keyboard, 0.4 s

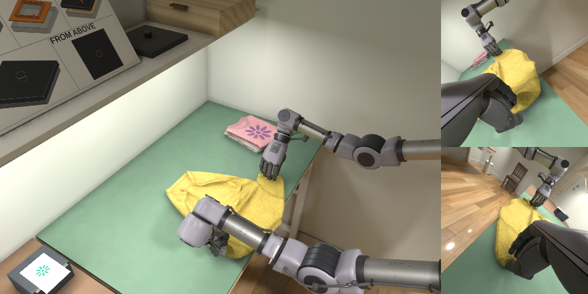R 218 920 1011, -3 100 -4, -52 -5 -85, 13, tips 15 32 125, 22 60 125, 5 61 125, -12 60 122, -31 61 110. L 1 915 665, 0 100 0, -49 0 -87, 14, tips 15 -32 125, 22 -61 126, 5 -61 126, -12 -62 122, -31 -61 110. Base. Camera 938, 0 61 79, 100 -1 0

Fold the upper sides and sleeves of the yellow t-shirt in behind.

R> d3 w6 z7 thumb 0 -3 0 index 1 5 0 middle 0 4 0 ring 0 4 0 little -1 5 0 L> r8 z5 thumb 0 2 -1 index 0 -3 0 middle 0 -3 0 ring 0 -2 0 little -1 -3 0
